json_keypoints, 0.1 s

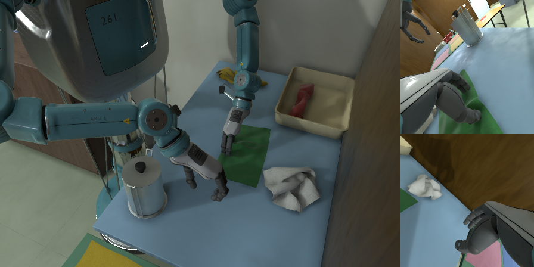R 530 -160 993, 0 0 -100, 97 25 0, 41, tips 15 19 124, 21 75 125, 4 75 125. L 405 134 816, 1 -4 -100, -32 95 -4, 55, tips 15 -11 124, 21 -80 125, 4 -82 125. Base. Camera 791 -495 1582, -45 55 -70, 77 63 0
{"right": {"points": [530.2, -160.1, 1112.8, 500.7, -167.8, 992.8, 559.8, -152.3, 992.8], "thumb": [15.0, 18.8, 124.2], "index": [21.0, 74.8, 125.3], "middle": [3.8, 74.9, 125.2]}, "left": {"points": [403.7, 138.8, 936.0, 392.9, 170.1, 814.7, 417.0, 98.9, 817.5], "thumb": [14.9, -11.0, 124.3], "index": [21.2, -80.4, 125.1], "middle": [4.1, -82.0, 125.0]}, "base": [0.0, 0.0, 0.000]}

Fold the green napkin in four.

{"right": {"points": [530.8, -160.0, 1112.4, 501.4, -167.6, 992.4, 560.3, -152.2, 992.4], "thumb": [14.7, 19.3, 124.2], "index": [20.9, 74.2, 125.2], "middle": [3.9, 74.3, 125.1]}, "left": {"points": [402.8, 137.2, 933.0, 397.5, 151.7, 812.3, 410.5, 113.1, 813.9], "thumb": [16.9, -39.0, 119.3], "index": [20.2, -64.4, 123.1], "middle": [4.1, -73.0, 124.0]}}
